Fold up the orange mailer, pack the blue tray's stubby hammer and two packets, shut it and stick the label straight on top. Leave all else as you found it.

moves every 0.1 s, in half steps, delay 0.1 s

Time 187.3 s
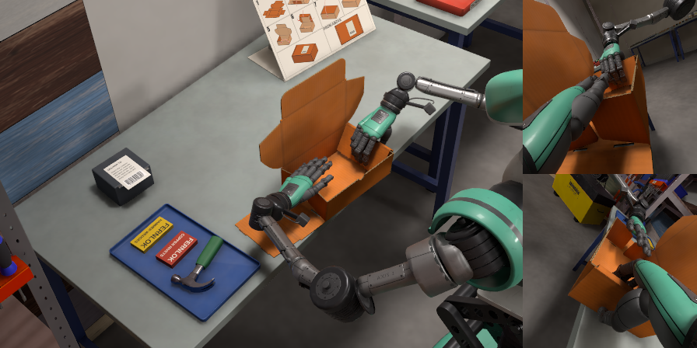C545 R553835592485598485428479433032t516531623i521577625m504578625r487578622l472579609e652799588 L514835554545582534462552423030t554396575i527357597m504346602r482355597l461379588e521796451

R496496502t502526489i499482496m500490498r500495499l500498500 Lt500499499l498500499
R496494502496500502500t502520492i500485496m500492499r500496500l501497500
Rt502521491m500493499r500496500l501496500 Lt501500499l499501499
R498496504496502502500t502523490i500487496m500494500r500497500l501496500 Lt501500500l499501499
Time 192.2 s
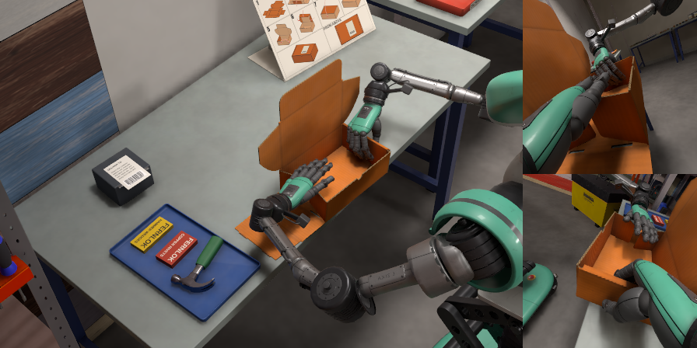C545 R554834594518594470426493433004t513541623i522559624m504560624r488561621l472565609e632790587 L514836554546582533463552423030t556396574i527357597m504346602r482355597l461377584e521797451

Rr500495498l501498500 Lt499500500
R498500498496500496500m501491496
Lt498499500
Lt493497500l499504504
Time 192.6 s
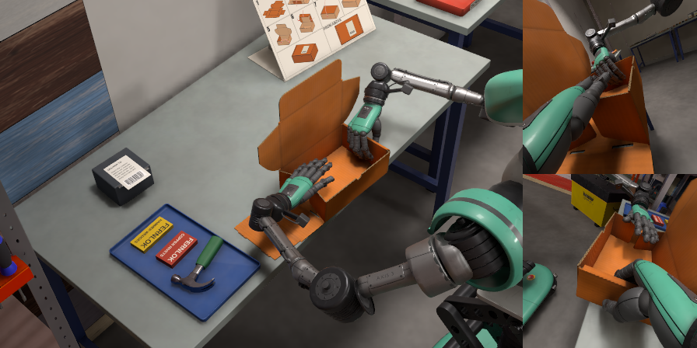C545 R554834594518594470426493433004t513541623i521560624m504560624r488561621l472563609e632790587 L514835554546582533463552423031t557397575i527357597m504346602r482355597l461376584e521796450

Rl500499500 Lt499499500
Ll498504504
Lt501500500
hold
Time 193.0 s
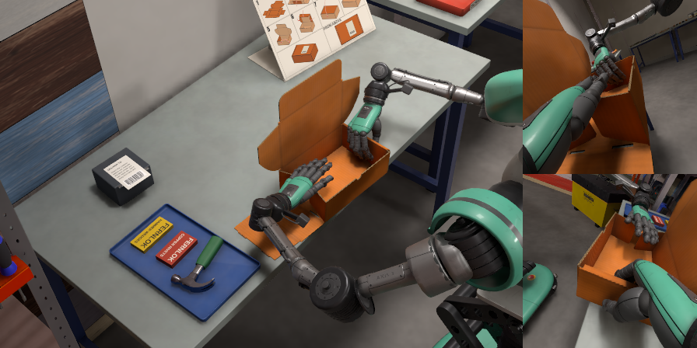C545 R554833594518594470426492433004t513542623i521560624m504560624r488561621l472562609e632790587 L514836554546582533463552423029t555396574i527357597m504346602r482355597l461378585e521796450

Lt499500500
Lt497499500
R498504500496502496500
R500512500493502492500l499499500
R502518500491502489500 Lt502501500
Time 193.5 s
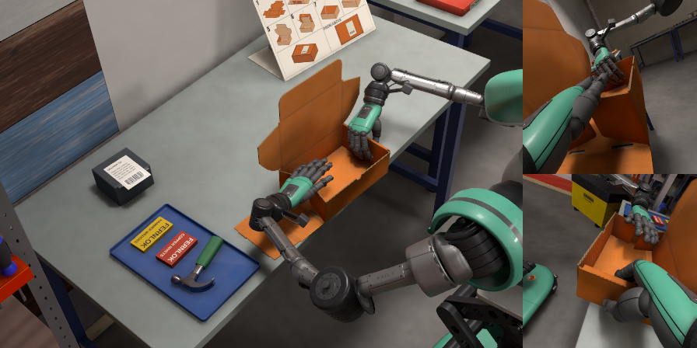C545 R554834594518593469426492433004t513541623i521560624m504560624r488561621l472562609e632790587 L514836554546582533463552423029t553395574i527357597m504346602r482355597l460378585e521796451

R504526498489502485500 Lt504502500
R506534498489502483500t508537478l501498500 Lt505502500
R508542497486502479500l502497499 Ll500502503
R510544497484502479500 Lt502501500
